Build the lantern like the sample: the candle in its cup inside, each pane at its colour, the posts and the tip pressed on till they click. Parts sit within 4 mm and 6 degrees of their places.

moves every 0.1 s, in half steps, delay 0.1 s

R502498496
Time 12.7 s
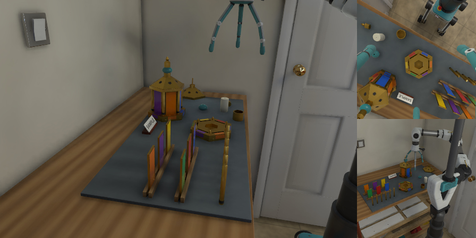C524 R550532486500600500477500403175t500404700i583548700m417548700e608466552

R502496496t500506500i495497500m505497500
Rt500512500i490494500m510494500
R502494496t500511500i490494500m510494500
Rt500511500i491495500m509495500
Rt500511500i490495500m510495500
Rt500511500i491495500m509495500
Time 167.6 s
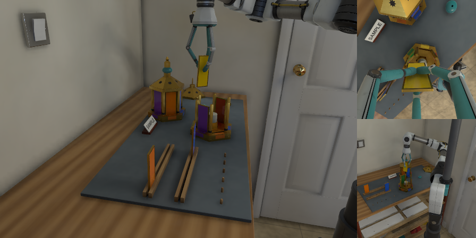C524 R522551487501600494600499495002t500494698i505502699m490506699e587498549

R518618528502522496500
R510626511
R508614497
R508598488
R509580484
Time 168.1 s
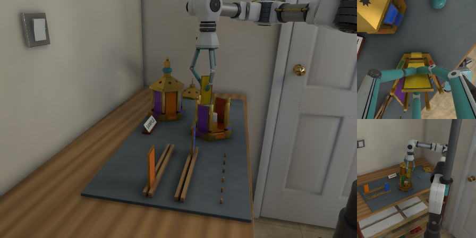C524 R526572493502600494598497480002t500494698i505502699m490506699e594502553

R510564483499500502500
R508542486
hold
hold
hold
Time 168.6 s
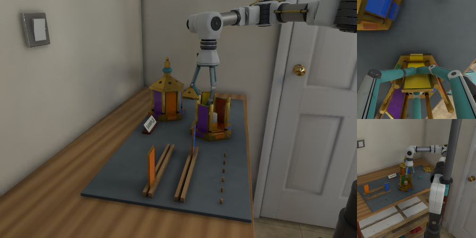C524 R527585490502600494598497480002t500494698i505502699m490506699e593502553

hold
R502498501501502498500
R499498502502502496500
R499500502502502495500
R500504500
R503508499
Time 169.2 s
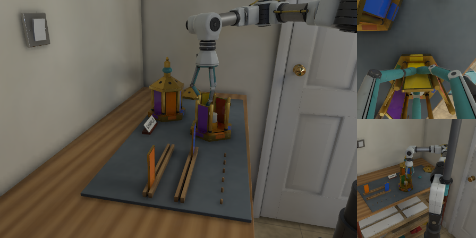C524 R527586491503600494598496479002t500494698i505502699m490506699e592502552

R503510499
R503512499
R503514499
R503514499
R503512499
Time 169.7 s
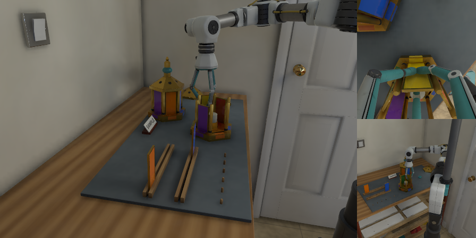C524 R527588491504600495598495479002t500494698i505502699m490506699e591502552

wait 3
Rt500504499i494497498m506496498
Rt500501499i498499499m502499499
Rt500499500i501500500m499500500
Rt500499500i501501500m499501500
Rt500498500i502501500m499501500
R503498499t500497500i502501500m498501500
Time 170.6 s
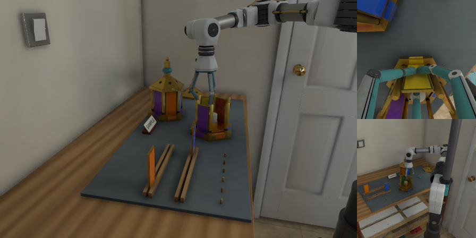C524 R527590491504600495598495479006t500493698i506503699m489507699e591502551

Rt500494500i506504500m496502500
Rt500488501i511507500m491505500
Rt500488501i511507500m492505500
Rm496502500
hold
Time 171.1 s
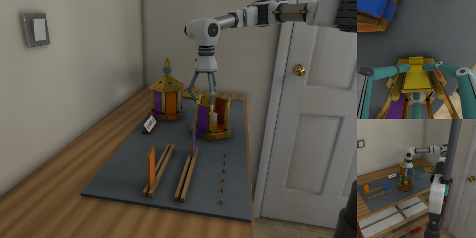C524 R527590491504600495598495479032t500478699i518510699m480512699e591502551

hold
R503492499
R503470499
R503442499
R503404497
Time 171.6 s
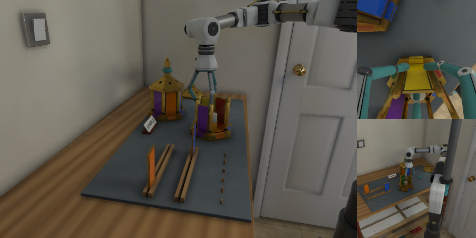C524 R527588491504600495598495479034t500477699i520511699m480512699e591502551

R502378495
R495368478499490502500
R486374459499480502500
R477404435501468503500
R470438416501460503500
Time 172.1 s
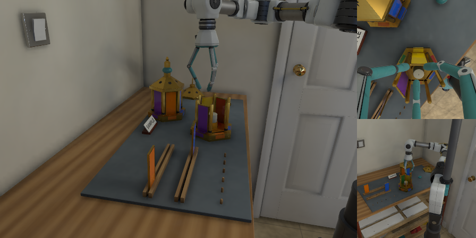C524 R525565487503600494599496485034t500477699i520511699m480511699e590501551

R463472402501460503500
R458494393501462503500
R457506391501466503500e420480429
R456512388501468503500e422478425
R456512388500470504500
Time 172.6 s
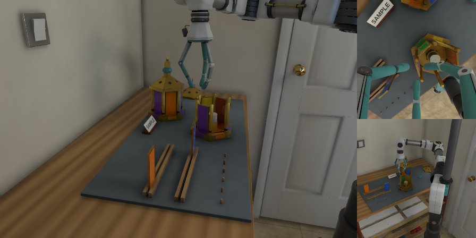C524 R517561468503600496599497511034t500477699i520511699m480511699e574497539

R457514386500470504500
R457514386500470504500
R457514386501470503500
R456514388501470503500
R456514388501470503500
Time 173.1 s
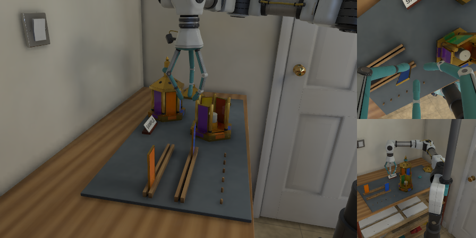C524 R507565445502600498595498532034t500477699i520511699m480511699e558493521

R456514388498470504500
R457512386498470504500
R458514389500470504500
R457512386501470503500
R456514388501470503500
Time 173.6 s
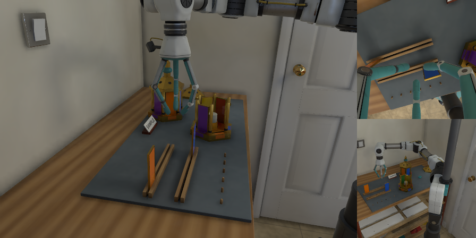C524 R497568423502600498586499551034t500477699i520511699m480511699e547494500

R457514386501470503500e473506376
R456514388500470504500e480506375
R458514389500470504500
R458516393500472504500
R463522402501474503500
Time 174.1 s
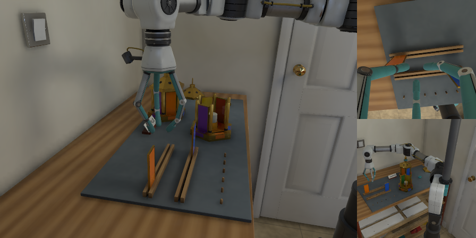C524 R487571401501600499573500568034t500477699i520511699m480511699e542495474

R475542429501482503500
R488564459
R498580486499496502500
R501582498
R502572501
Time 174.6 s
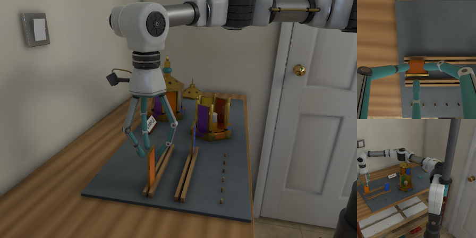C524 R483583389501600500566500575034t500477699i520511699m480511699e542500456

R504558502
R504536500
hold
hold
hold
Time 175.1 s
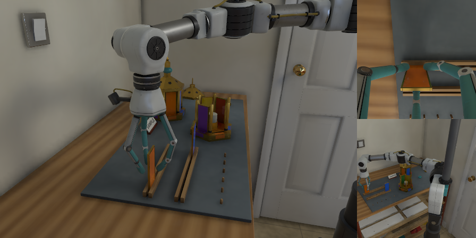C524 R483592390500600500566500575034t500477699i520511699m480511699e542506456

hold
Rt500505500i496498500m504498500
hold
R505496498t500505500m504498500
Rt500505500i497498500m504498500
Rt500505500i497498500m504498500
Rt500505500i497498500m504498500
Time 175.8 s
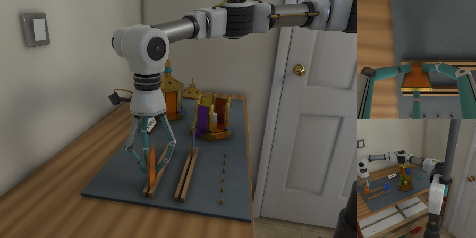C524 R483592389500600500566500575022t500484699i516509699m485509699e542506456

Rt500505500i497498500m504498500
Rt500505500i497498500m504497500
Rt500505500i497498500m504497500
Rt500505500i497498501m504497500
Rt500499500i497498501m500500499
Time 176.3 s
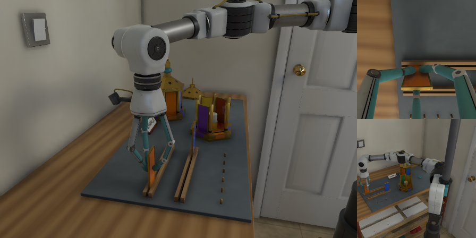C524 R483592389500600500566500575008t500492700i511506699m490506700e542506456

Ri496498500m500500499
Ri495497499
Ri495497500
Rt500504499i496498499m504498499
Rt500508497i492496496m509495496
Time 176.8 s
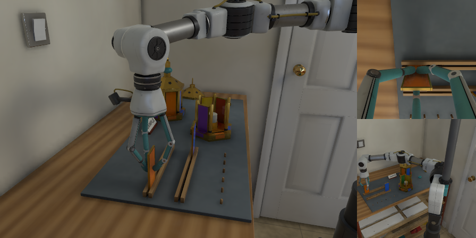C524 R483592389500600500566500575006t500491700i506502700m489506700e542506456

R503482499
R503456499t500507498i492496497m510495497
R515434505500492500500i492496497m509495497
R538426513502476501500
R567438526502456501500
